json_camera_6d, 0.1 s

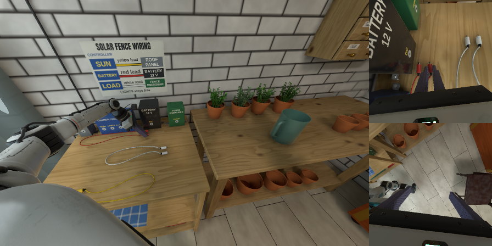R 558 242 66, 0 79 61, 87 30 -39, 128. L -252 70 781, 42 60 68, 37 57 -74, 13. Base. Head 30 38. Camera 1353, 0 -79 -61
{"right": {"position": [0.558, 0.242, 0.066], "rotation": [0.497, -0.531, 0.686, 0.868, 0.304, -0.394], "gripper": 0.128}, "left": {"position": [-0.252, 0.070, 0.781], "rotation": [0.829, -0.559, -0.019, 0.366, 0.568, -0.737], "gripper": 0.013}, "base": [0.000, 0.000, 0.000], "head": [0.521, 0.658]}

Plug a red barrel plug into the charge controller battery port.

{"right": {"position": [0.558, 0.242, 0.066], "rotation": [0.497, -0.531, 0.686, 0.868, 0.304, -0.394], "gripper": 0.128}, "left": {"position": [-0.257, 0.059, 0.764], "rotation": [0.829, -0.559, -0.019, 0.367, 0.568, -0.737], "gripper": 0.000}, "base": [0.000, 0.000, 0.000], "head": [0.519, 0.659]}
